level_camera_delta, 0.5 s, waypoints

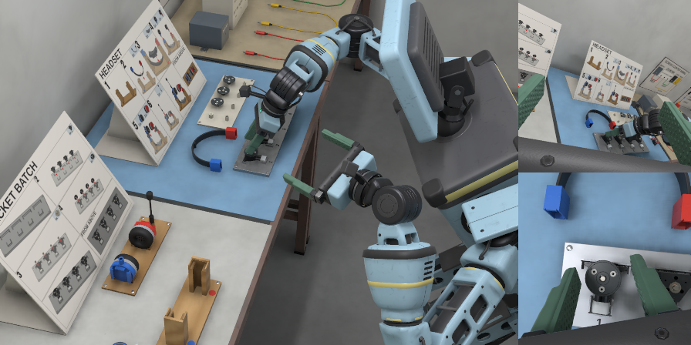R 14 1290 1604, -44 90 -1, -5 -1 100, 49. L 125 957 1148, -72 7 69, 63 -36 69, 110. Base. Camera 1350, 2 66 75, 100 -3 0

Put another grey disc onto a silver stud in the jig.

R434497685499516500500 L500500500 B500500500
